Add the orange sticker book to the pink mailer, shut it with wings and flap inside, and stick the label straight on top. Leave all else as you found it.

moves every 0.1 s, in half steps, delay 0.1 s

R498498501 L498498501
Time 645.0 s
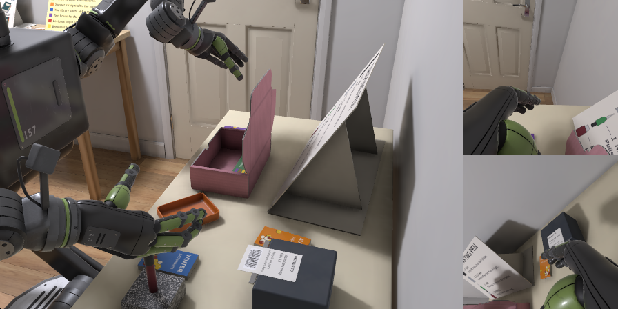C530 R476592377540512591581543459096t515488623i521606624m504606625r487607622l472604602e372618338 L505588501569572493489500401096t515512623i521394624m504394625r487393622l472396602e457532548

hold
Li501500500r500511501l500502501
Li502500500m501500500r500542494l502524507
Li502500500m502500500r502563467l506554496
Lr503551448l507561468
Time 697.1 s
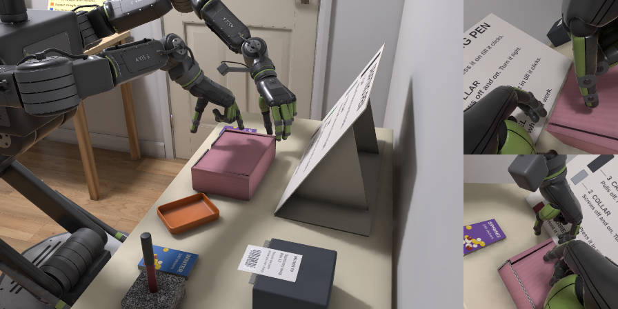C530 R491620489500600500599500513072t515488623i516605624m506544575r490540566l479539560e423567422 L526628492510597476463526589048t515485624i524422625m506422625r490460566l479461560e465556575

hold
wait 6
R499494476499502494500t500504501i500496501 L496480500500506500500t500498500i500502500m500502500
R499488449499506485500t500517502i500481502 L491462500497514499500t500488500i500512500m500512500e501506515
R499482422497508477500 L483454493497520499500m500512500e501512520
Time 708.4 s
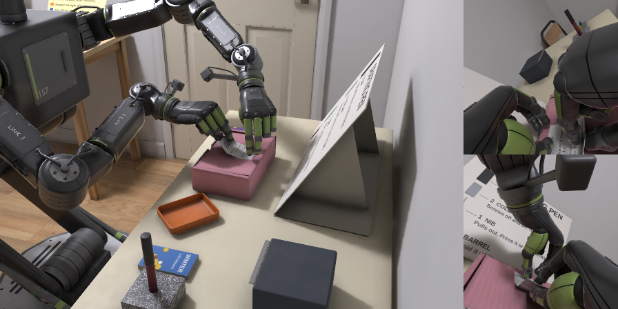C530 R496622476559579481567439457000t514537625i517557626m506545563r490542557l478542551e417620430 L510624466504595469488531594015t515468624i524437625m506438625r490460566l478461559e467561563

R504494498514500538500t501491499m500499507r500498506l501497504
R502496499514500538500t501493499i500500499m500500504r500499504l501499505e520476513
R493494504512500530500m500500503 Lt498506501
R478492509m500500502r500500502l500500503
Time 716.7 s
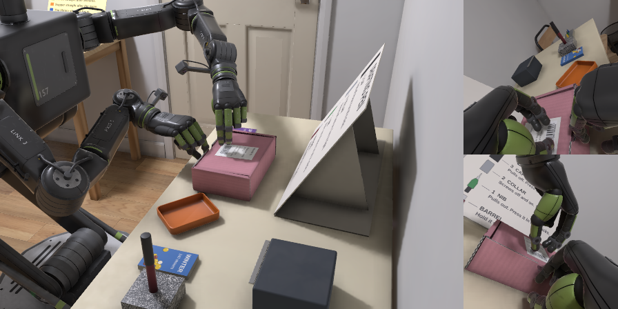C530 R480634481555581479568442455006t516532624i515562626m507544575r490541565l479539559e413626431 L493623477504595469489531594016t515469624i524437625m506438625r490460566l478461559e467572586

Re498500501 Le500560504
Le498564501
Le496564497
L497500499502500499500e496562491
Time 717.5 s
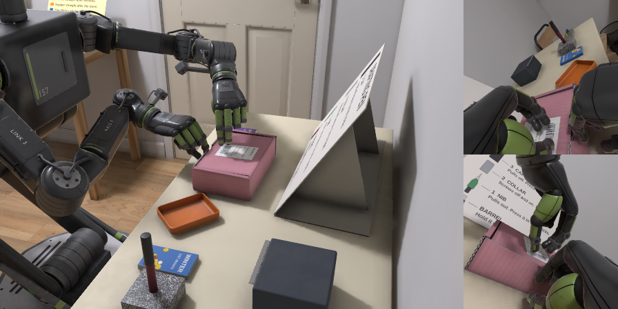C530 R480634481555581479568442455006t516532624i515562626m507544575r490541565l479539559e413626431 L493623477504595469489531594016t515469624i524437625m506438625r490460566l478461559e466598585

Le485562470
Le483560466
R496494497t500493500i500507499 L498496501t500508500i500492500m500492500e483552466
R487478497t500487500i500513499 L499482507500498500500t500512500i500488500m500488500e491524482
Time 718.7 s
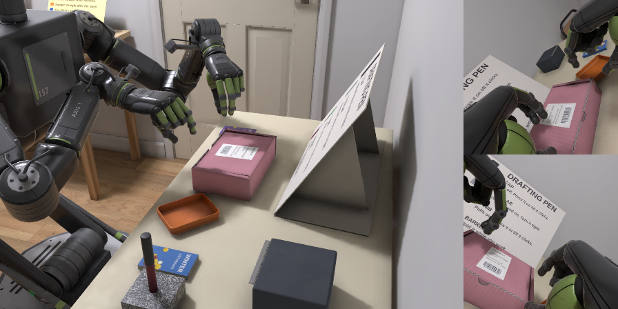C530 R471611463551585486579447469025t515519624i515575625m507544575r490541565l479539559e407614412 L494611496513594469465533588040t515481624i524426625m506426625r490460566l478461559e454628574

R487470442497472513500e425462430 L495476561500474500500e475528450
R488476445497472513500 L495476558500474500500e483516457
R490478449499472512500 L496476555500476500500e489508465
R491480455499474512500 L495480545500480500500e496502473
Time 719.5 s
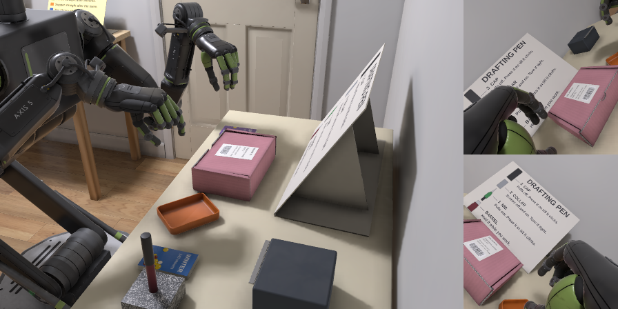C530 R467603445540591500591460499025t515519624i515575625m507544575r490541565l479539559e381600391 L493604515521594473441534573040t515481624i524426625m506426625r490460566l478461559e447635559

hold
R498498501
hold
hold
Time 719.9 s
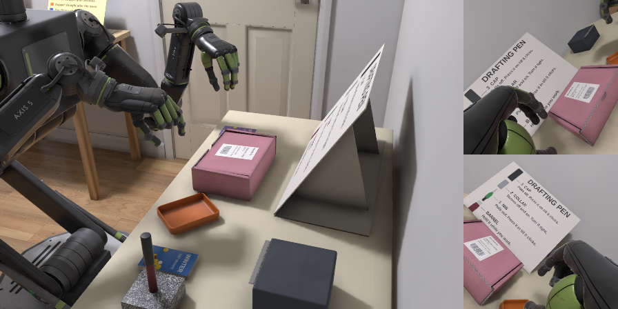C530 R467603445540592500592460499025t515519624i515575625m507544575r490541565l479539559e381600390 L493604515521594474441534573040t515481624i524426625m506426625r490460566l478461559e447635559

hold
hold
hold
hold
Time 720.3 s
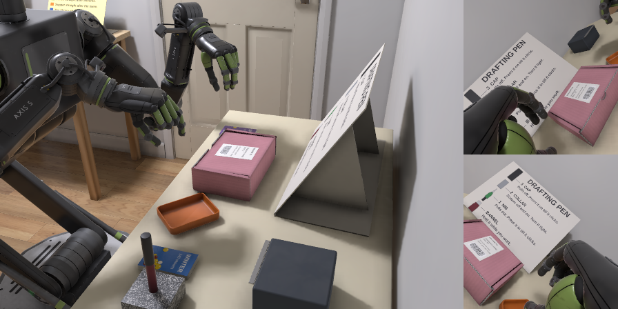C530 R467603445540592500592460499025t515519624i515575625m507544575r490541565l479539559e381600390 L493604515521594474441534573040t515481624i524426625m506426625r490460566l478461559e447635559

L499498503
done
